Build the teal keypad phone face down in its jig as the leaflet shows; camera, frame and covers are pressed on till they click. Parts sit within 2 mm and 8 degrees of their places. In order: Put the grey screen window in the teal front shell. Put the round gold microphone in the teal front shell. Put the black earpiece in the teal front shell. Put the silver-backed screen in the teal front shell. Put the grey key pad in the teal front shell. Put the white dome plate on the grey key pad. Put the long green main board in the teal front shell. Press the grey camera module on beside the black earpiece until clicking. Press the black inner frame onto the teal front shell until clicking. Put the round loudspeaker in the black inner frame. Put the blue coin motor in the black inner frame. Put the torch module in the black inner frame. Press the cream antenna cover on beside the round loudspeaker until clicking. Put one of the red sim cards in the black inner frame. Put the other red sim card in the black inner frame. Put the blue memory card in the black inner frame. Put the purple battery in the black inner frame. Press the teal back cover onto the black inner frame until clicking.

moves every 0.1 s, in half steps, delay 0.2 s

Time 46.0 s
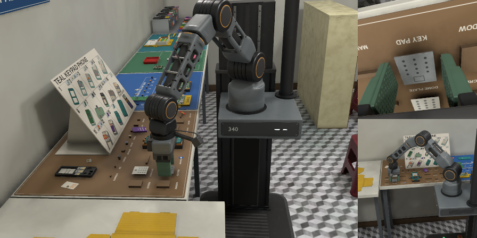C524 R481642473500600500489500401054e522540526

hold
hold
hold
R500500500500500500485
hold
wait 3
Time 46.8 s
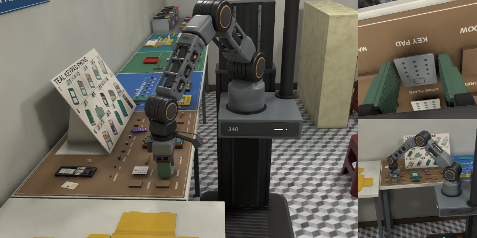C524 R481642473500600500489500401044e522540526

hold
R500490500
R500472502
R501452522
R504442557
R506452590
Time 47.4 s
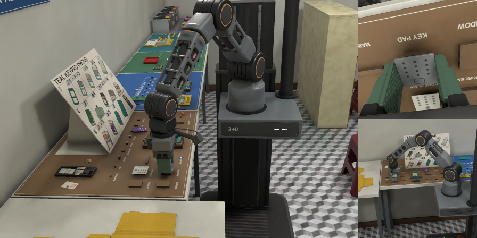C524 R481638474500600500489500401041e522539527

R507474612
R506494622
R508502624
R507510614
R505520596
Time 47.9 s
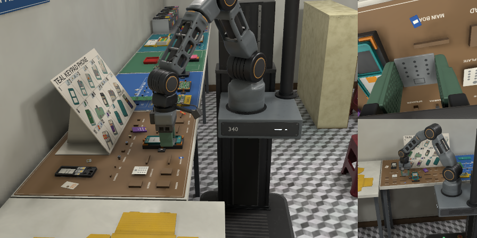C524 R482631500500600500488500401041e528526542

R503528565
R502530531
R501524508
R500514502
hold
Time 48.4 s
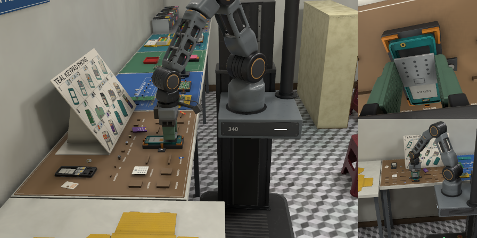C524 R484636517500600500489500401041e530523551

hold
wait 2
R500504500
R502510500500498500500
hold
hold
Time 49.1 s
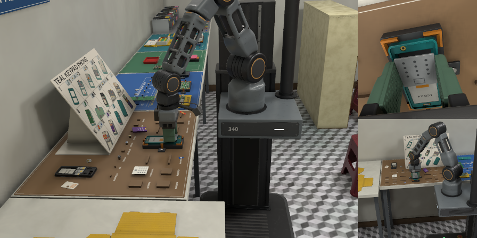C524 R484638517500600500489500401041e528524550

hold
hold
hold
R500500500500500500506
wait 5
R500494500
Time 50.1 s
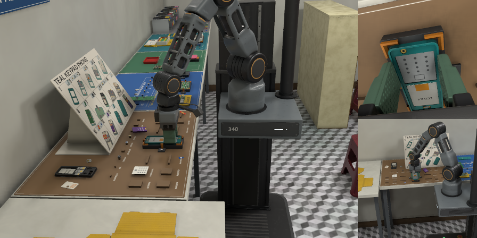C524 R484639517500600500489500401047e528524550

R500484500
R500482500
hold
R500498500
hold
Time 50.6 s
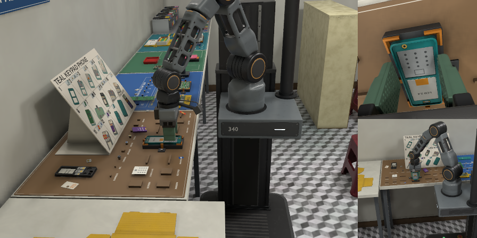C524 R484636517500600500489500401047e529523551

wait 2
R495484491500500500507
R489470478
R471470448
R453482415
R442492393
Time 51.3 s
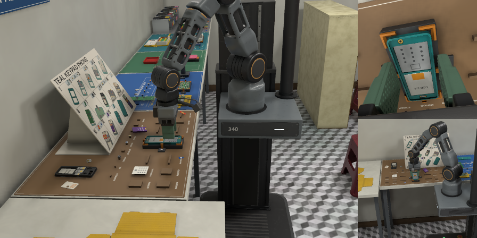C524 R483633515500600500489500401047e530523551

R440498391500502500500
R442502393
R443508396
R451522411
R464534435
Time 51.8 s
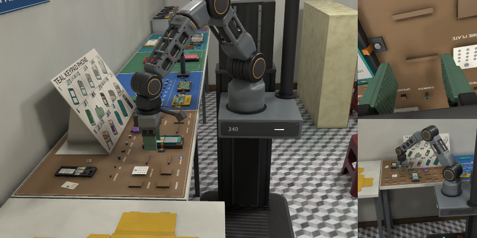C524 R469630490500600501489501401054e520533537

R480538465
R494534487
R498520498
hold
hold
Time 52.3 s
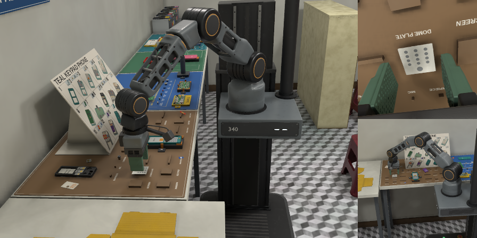C524 R461638476500600501489501401054e513546527

hold
hold
R500512500
R502522500
R502522500
R500512500
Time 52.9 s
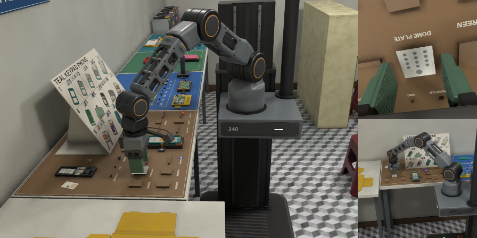C524 R461640476500600500489500401054e512546527

hold
hold
hold
hold
hold
R500500500500500500485
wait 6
